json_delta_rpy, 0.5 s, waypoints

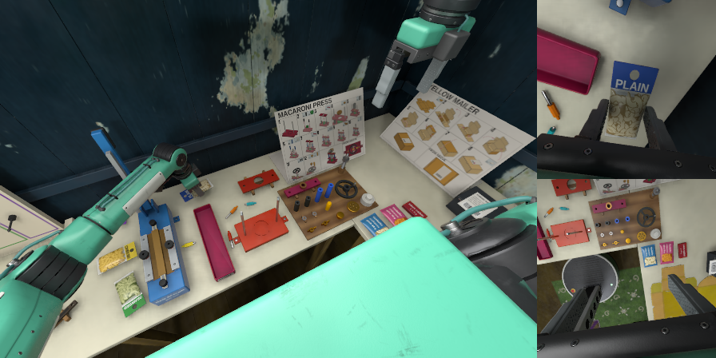R 395 -446 518, 0 0 -100, 1 -100 0, 110. L 704 -7 74, 10 -16 -98, 98 21 6, 48. Base. Camera 149 -36 747, 56 -27 -78, -43 -90 1

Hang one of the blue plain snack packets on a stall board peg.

{"right": {"position": {"x": -0.2, "y": 0.2, "z": -0.2}}, "left": {"position": {"x": -44.3, "y": 29.8, "z": 72.9}, "rotation": {"roll": 5.6, "pitch": -14.1, "yaw": -14.6}, "grip": 0.42}, "base": {"forward": 0.0, "left": -0.1, "turn_left": 0.0}}
